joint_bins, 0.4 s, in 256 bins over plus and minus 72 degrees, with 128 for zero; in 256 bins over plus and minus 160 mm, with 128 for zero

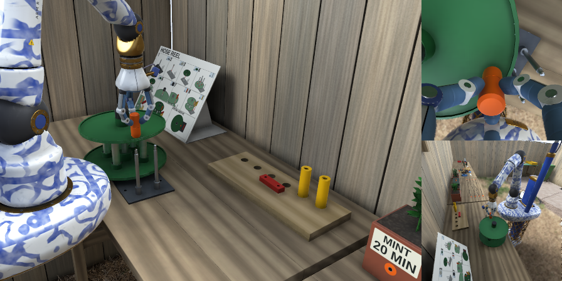R joints -37 8 -10 125 2 46 123, 365 161 202, 0 0 -100, -13 -99 -1, 20, tips 0 -17 145, 14 9 145, -17 10 145. Torso joints 582. Base. Camera -22 -800 613, 50 75 -42, 84 -55 2

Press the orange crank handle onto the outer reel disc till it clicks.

128 129 128 129 128 127 128 31 128 126 131 131 130 132 125 130 132 128 128 128 128
